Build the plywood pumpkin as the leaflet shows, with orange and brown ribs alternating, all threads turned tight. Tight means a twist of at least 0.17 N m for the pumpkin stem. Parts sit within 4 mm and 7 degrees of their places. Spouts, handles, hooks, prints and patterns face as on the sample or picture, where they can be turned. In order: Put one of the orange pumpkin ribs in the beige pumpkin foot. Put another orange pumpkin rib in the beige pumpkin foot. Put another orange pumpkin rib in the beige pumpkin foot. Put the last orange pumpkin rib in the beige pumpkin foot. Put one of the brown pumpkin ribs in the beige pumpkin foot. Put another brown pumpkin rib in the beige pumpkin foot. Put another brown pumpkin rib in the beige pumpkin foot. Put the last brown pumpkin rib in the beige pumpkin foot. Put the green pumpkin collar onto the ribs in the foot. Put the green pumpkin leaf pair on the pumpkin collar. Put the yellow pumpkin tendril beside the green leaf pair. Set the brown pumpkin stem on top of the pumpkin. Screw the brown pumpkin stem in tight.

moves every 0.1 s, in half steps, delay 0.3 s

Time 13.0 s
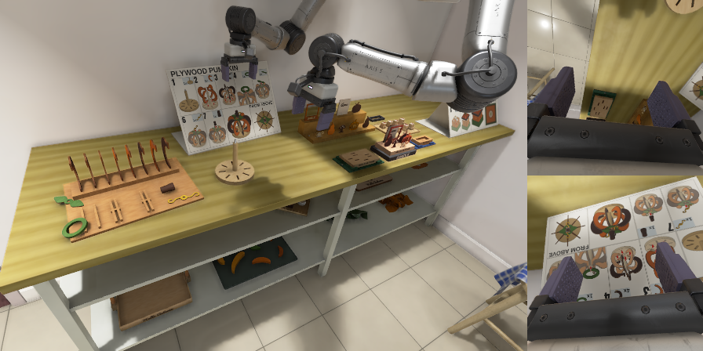C536 R485576499499600498414498450094e533550564 L539580430494600501444496583094e617538397

hold
R500494500 L500494500
R500480500e500482500 L500480500e500482500
R500466500e500464500 L500466500e500464500
R499460499e501456501 L500460500e501456501
R500468500e501464501 L500468500e501464501
R501482501e501478501 L500482500e500480500
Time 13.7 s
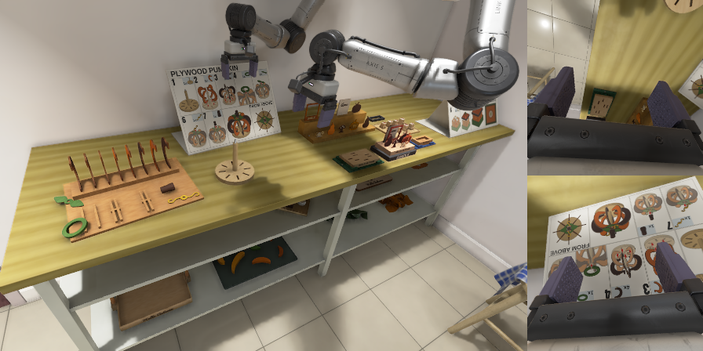C536 R486572499499600498414498450094e533549564 L539577430494600501444496583094e617536397

hold
hold
hold
hold
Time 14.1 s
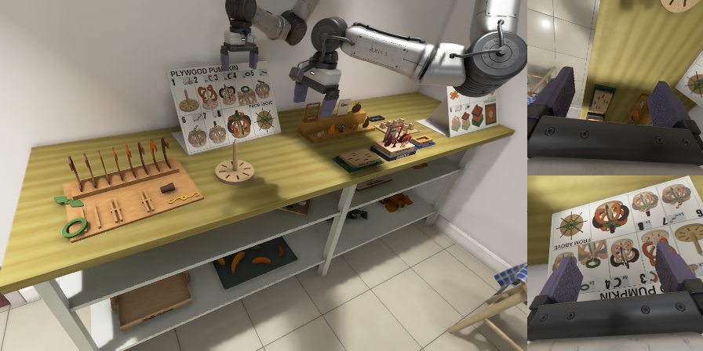C536 R485567500499600498414498450094e533541564 L539571430494600501444496583094e617529398

hold
B501500504
B503500510
B506500516
B508500522
B511500528
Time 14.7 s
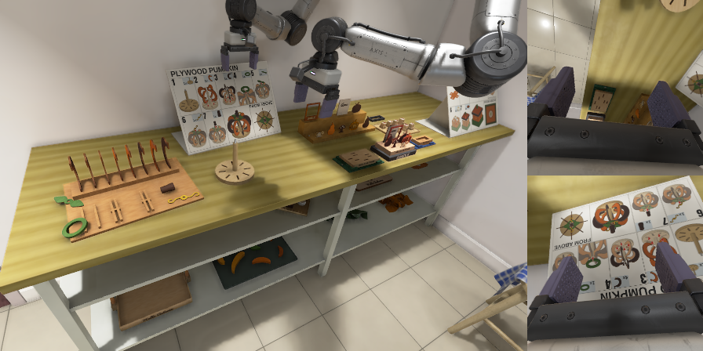C536 R486567499499600498414498449094e533541564 L540571430494600501444496583094e617529397

B513499534
B516499539
B518499545
B521497550
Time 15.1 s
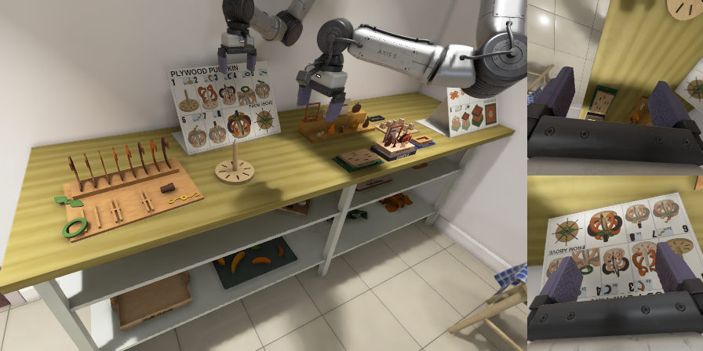C536 R484567491499600498416498445094e527541557 L542571425494600501440496580094e622529396

B523496555
B526495559
B529493564
B531491568
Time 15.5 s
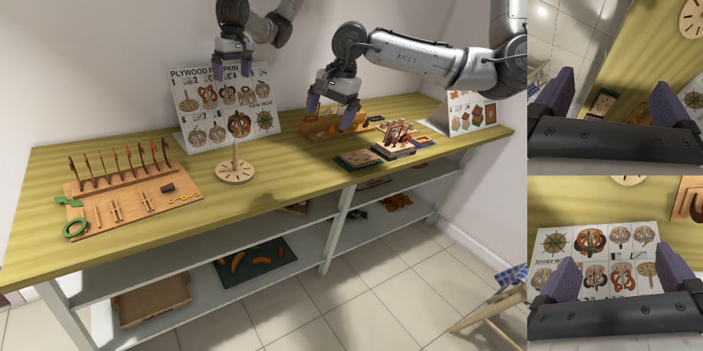C536 R482567473500600498424498435094e515541542 L547571414494600500430496572094e630529396

B533488571
B535485574
B537483577
B538480580
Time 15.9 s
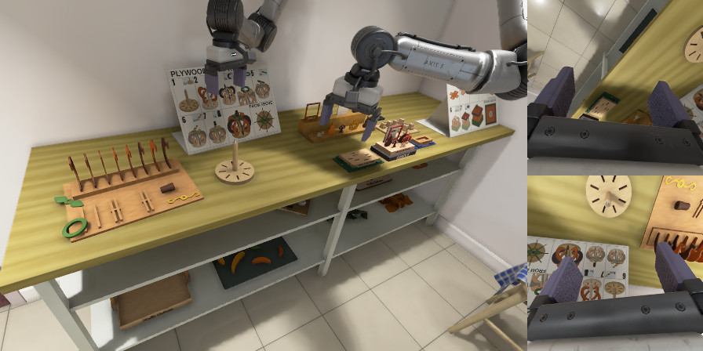C536 R480567442500600498439499421094e499541519 L556571398494600499417496555094e640529397

B538476583
B538473584
B537470585
B536467586
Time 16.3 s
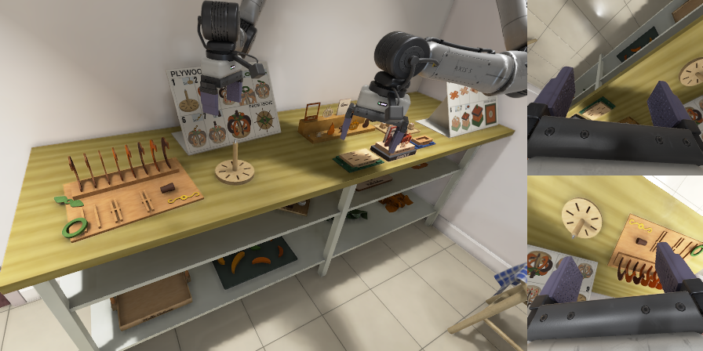C536 R481567410501600498459499409094e482541490 L565571385494600497406496535094e648529403

B534465587
B531462586
B528461586
R499500501 B526460585
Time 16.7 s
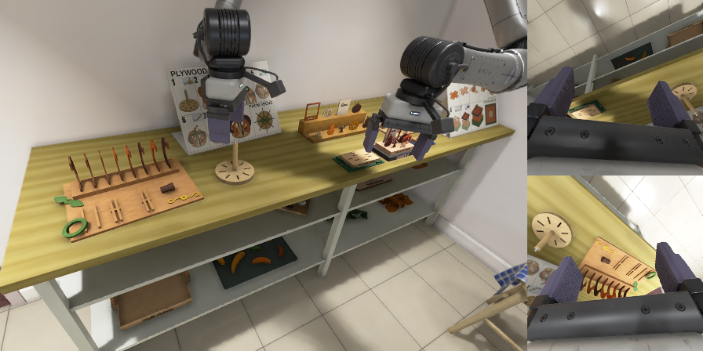C536 R488567379501600498483499401094e469541457 L575571376495600496401496510094e651529415

B522460584
B519460582
B516461580
B512462577
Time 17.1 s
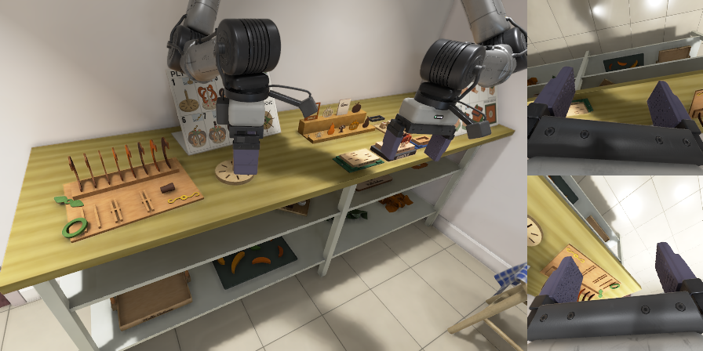C536 R499567355501600499509499400094e461541426 L584571375496600495401496484094e647529431

B509463574
B507466571
B505469567
B502471563
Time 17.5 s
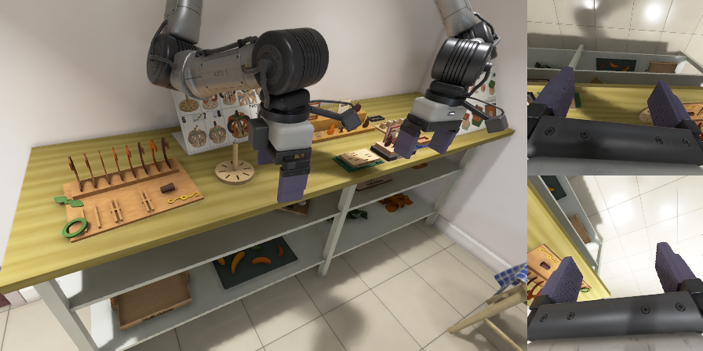C536 R513567340502600499532498405094e459541400 L591571380498600494408496461094e639529450

B501474559
B500477553
B499480549
B498483544
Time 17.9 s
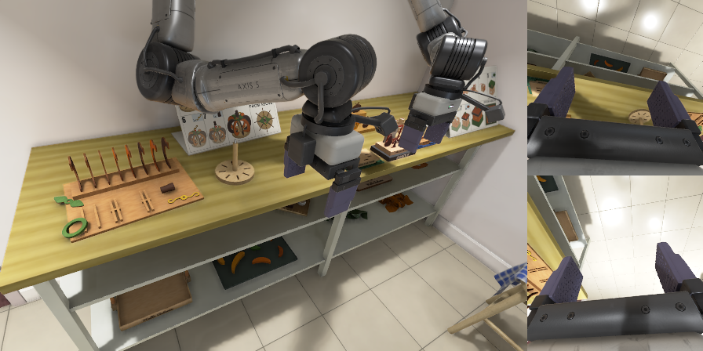C536 R525567335502600499549499413094e462541382 L595571388499600494416496445094e627529467

B498485539
B498488532
B498490526
B499493521
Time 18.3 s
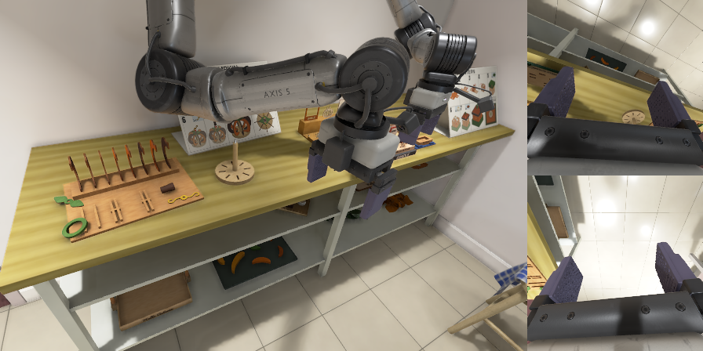C536 R536567334502600500562499422094e466541371 L597571398500600494426496433094e617529481

B499495515
B499497509
hold
hold
